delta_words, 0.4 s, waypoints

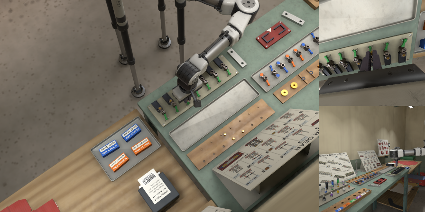R 40 1317 560, 0 100 0, -80 0 -59, 7. Base. Camera 2236, -5 93 37, 100 5 0

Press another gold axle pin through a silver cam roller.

R left 22 down 7 away 42 tipaway 0 close 7 B500500500
